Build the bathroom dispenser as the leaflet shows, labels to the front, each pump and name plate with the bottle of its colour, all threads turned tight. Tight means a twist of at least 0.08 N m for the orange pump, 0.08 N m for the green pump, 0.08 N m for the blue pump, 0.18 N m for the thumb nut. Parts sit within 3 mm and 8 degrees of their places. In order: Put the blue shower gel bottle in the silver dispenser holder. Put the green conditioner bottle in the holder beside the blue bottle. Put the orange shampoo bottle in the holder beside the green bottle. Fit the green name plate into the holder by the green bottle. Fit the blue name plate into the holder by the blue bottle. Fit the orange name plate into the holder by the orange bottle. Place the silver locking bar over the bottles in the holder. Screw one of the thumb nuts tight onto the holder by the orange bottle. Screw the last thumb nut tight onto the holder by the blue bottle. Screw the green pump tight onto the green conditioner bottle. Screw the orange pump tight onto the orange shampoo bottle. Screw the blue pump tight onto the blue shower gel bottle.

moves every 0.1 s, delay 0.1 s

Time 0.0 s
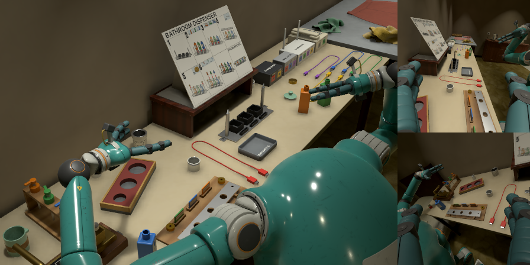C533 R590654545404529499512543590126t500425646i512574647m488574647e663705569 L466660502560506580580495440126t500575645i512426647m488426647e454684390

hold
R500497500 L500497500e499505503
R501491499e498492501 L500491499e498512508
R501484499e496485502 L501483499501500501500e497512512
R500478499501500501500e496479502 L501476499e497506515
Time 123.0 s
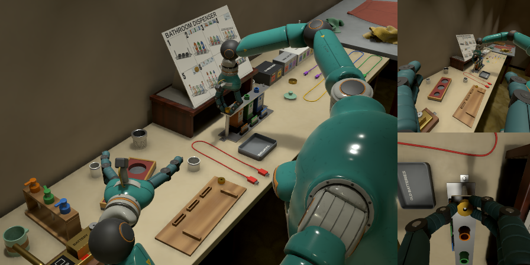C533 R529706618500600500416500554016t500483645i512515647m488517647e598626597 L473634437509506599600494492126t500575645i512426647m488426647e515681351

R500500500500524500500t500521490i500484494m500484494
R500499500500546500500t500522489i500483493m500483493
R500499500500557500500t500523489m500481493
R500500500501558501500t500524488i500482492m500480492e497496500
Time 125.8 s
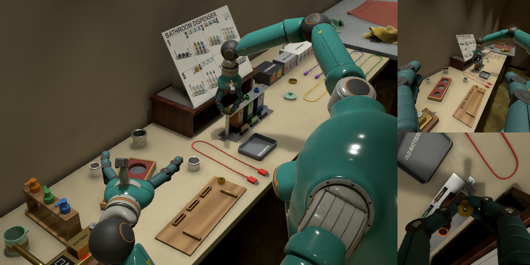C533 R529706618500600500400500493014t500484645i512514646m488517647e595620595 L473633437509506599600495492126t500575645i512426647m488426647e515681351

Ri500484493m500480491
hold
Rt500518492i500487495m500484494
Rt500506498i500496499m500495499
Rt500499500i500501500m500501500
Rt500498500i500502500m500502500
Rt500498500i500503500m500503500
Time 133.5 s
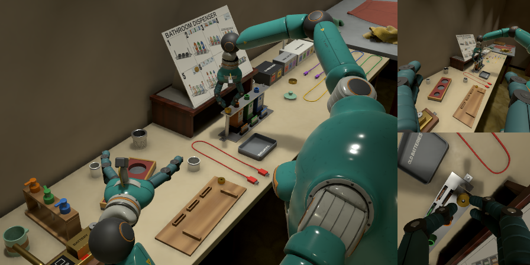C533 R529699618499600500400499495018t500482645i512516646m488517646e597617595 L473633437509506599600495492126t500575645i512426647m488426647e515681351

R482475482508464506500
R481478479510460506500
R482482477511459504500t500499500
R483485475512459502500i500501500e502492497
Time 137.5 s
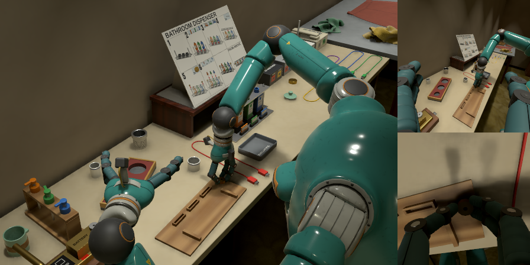C533 R521731545499600500570501572016t500484644i512516646m488517646e564626586 L473634437509506599600494492126t500575645i512426647m488426647e515681351

R500479500t500508497
R500474502500498500500
R499473506500495500500e513483502
R499470518500490500500
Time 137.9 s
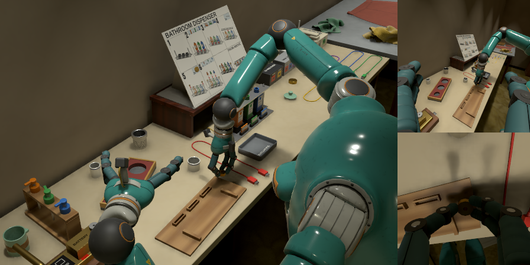C533 R521722546499600500568501573016t500484645i512516646m488517646e567622587 L473634437509506599600495492126t500575645i512426647m488426647e515681351

R499467531500486500500
R500467544500482500500
R503469552500479499500
R505472556501479499500
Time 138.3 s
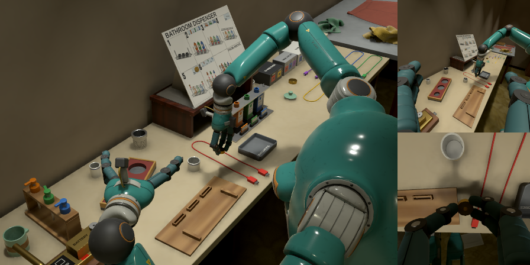C533 R521708561499600500550501587016t500484645i512516646m488517646e580616590 L473633437509506599600495492126t500575645i512426647m488426647e515681351

R507476557501479500500e532498506
R510480559500479500500
R512482560500479500500
R514485560501479500500
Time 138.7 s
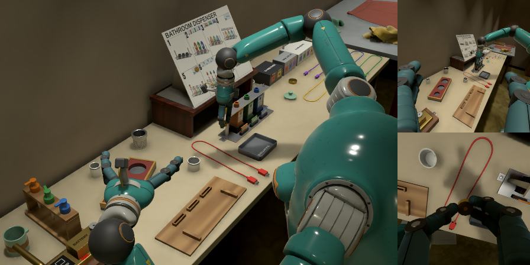C533 R524698586499600499521501598016t500484645i512516646m488517646e595616594 L473634437509506599600494492126t500575645i512426647m488426647e515681351

R517487560501480499500
R520489559501480499500
R523491558501481500500e511502501
R527493557501482500500e510502501
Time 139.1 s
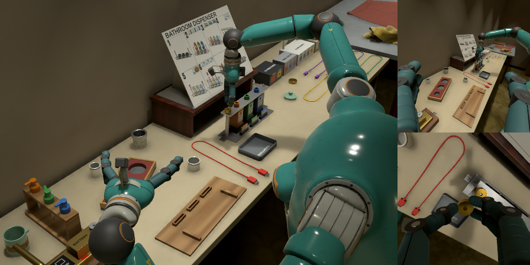C533 R531693613499600499491501600016t500484645i512516646m488517646e603619595 L473634437509506599600494492126t500575645i512426647m488426647e515681351

R529494555501484500500e507503501
R533496553501487499500
R533497547500489499500
R528497536500493500500
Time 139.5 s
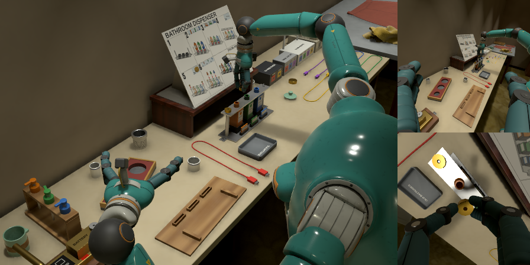C533 R544691636499600499470501595016t500484645i512516646m488517646e606620596 L473634437509506599600494492126t500575645i512426647m488426647e515681351

R520499524501496500500
R510499512
R503500504
hold
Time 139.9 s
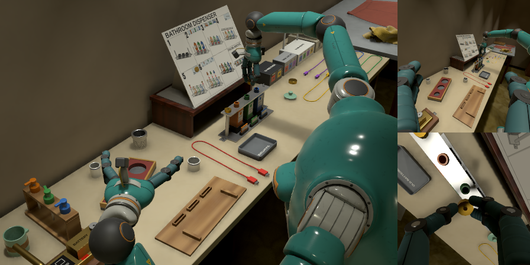C533 R551690646499600499465500594016t500484645i512516646m488517646e607622596 L473633437509506599600495492126t500575645i512426647m488426647e515681351

hold
B501500499
B508499492
B522497478
B538495464
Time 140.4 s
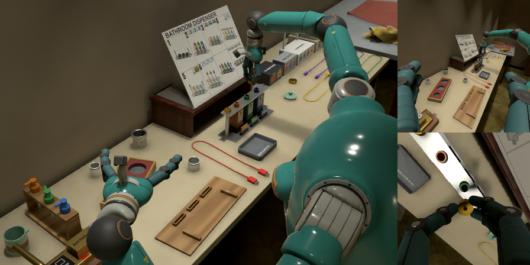C533 R553690647499600500466500594016t500484645i512516646m488517646e607622597 L471633439510506599599495490126t500575645i512426647m488426647e513681353

B549494453
R496502502 B554493448
B554492448
B548493454
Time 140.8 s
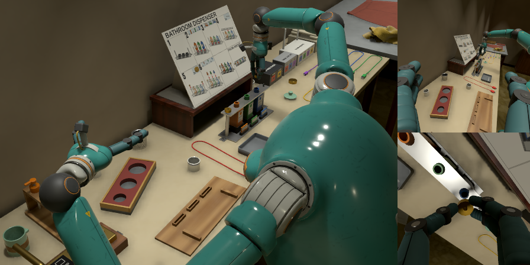C533 R561690663499600500480500598016t500484645i512516646m488517646e608622604 L450634469524506597597494476126t500575645i512426647m488426647e483681374

B537495464
B522497478
B508499492
hold
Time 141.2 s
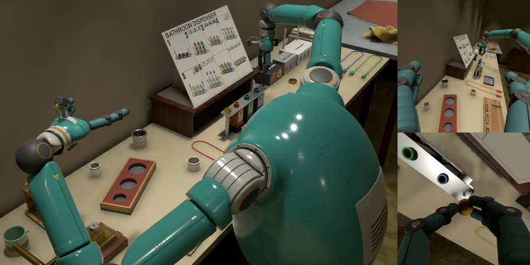C533 R568691673499600499490501599016t500484645i512516646m488517646e610622610 L439634491534506594594494467126t500575645i512426647m488426647e459681396

hold
hold
hold
hold
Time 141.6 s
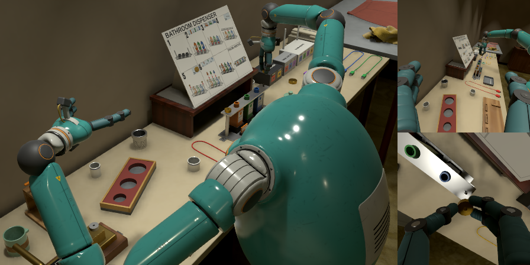C533 R568690672499600500489500599016t500484645i512516646m488517646e610622610 L440634489533506594594495467126t500575645i512426647m488426647e459681396

hold
R499506500500500499500
R498512501
R498510501501500499500
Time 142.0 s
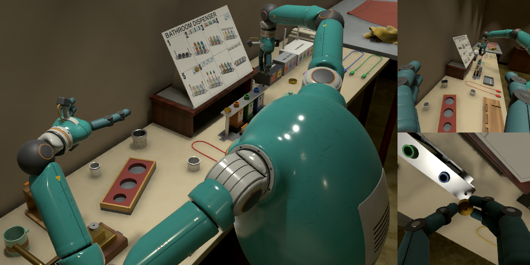C533 R568692672500600500489500599016t500484645i512516646m488517646e609622610 L440633489533506594594495467126t500575645i512426647m488426647e459681396

hold
hold
hold
R500506500
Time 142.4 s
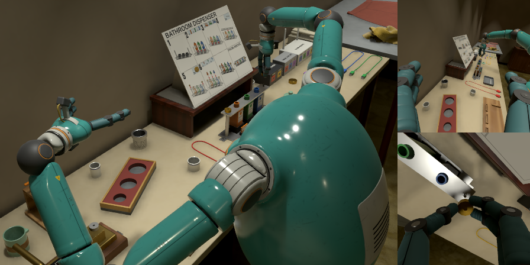C533 R568694672500600501490499599016t500484645i512516646m488517646e609622611 L440633489533506594594495467126t500575645i512426647m488426647e459681396

R501513500499499500500
R501514500
R501512500
R501510500500500501500i500495499m500491497
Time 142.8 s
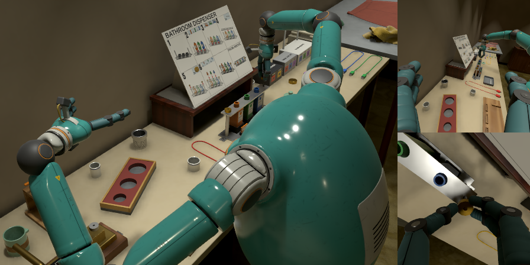C533 R568698672500600500489500599016t500484645i512516646m488517646e608624611 L440634489533506594594494467126t500575645i512426647m488426647e459681396

R500508500
R500506501
R500506501
R500506500
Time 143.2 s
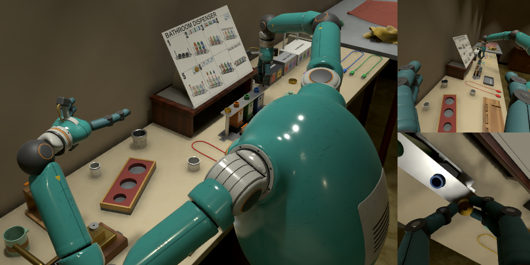C533 R568702672499600499489501599016t500484645i512516646m488517646e608625612 L440634489533506594594495467126t500575645i512426647m488426647e459681396

R500505499
hold
hold
R500504500
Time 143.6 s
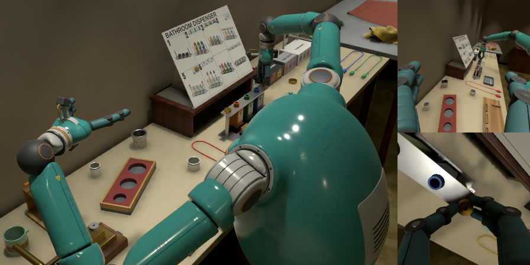C533 R568703672499600500489500599016t500484644i512516646m488517646e608625612 L440634489533506594594495467126t500575645i512426647m488426647e459681396

R500507500
R500506500
R500503499500504500500
R500502499500524500500
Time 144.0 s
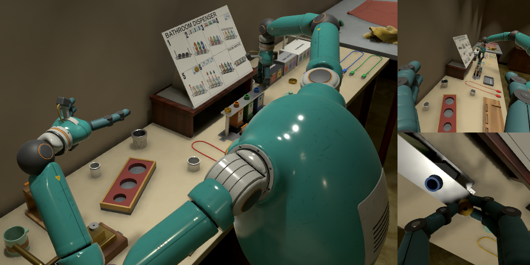C533 R568705673499600500489500599016t500484644i512516646m488517646e607626612 L440634489533506594594494467126t500575645i512426647m488426647e459681396

R500502500500545500500
R499502500501555500500e496498500
R500502500501557500500
R500501500501557501500
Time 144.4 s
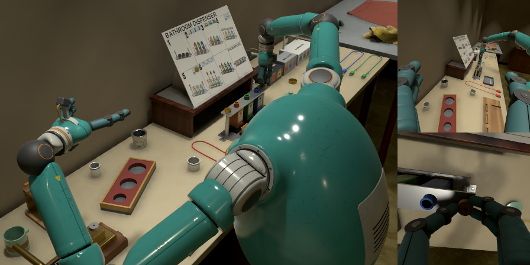C533 R567706673499600500543500590015t500484644i512516646m488517646e606625612 L440634489533506594594494467126t500575645i512426647m488426647e459681396

R500501500501557501500
R500501500500558501500e495497500
R500501500500558500500
R501501500501558500500
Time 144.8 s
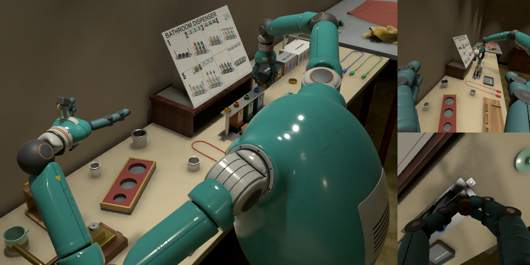C533 R567706673499600501598500517015t500484644i512516646m488517646e606625612 L440633489533506594594495467126t500575645i512426647m488426647e459681396

R501501500501557500500
R501501500501557501500
R501501500500558501500
R501501500500558501500e501504501
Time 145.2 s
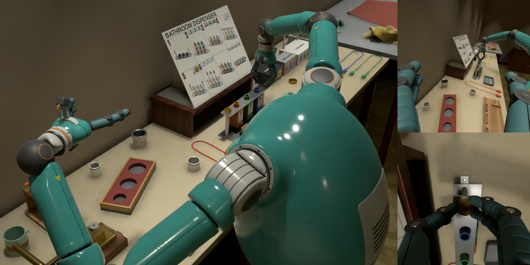C533 R568706674500600501578500437015t500483645i512516646m488516646e605624612 L440634489533506594594494467126t500575645i512426647m488426647e459681396

R501501499501557500500
R501501499501557500500
R501501499501557501500
R501501499501557500500
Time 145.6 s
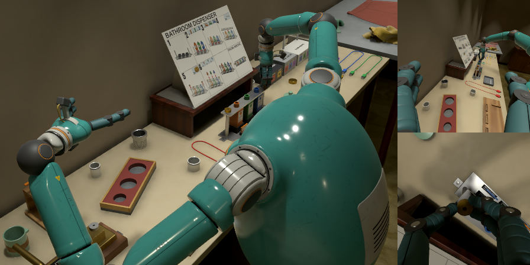C533 R568706674501600500503500400016t500483645i512515646m488516646e605625612 L440633489533506594594495467126t500575645i512426647m488426647e459681396

R501501499500557500500
R501501499501557501500
R501501499501557501500
R501501499501557500500
